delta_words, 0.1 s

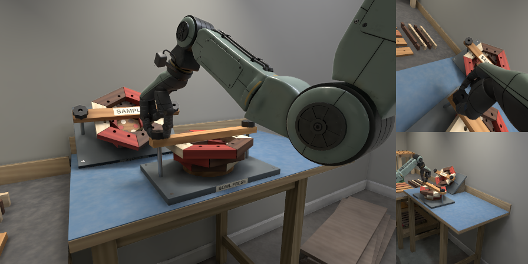R -112 128 589, 0 100 -1, -77 1 63, 19, tips 12 29 148, 23 82 150, 8 54 77, -14 51 68. Base. Camera 281, 0 22 98, 100 1 0

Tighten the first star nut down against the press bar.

R right 1 ccw 2 close 15t519542484i504462484m500500500r500502500 B500500500
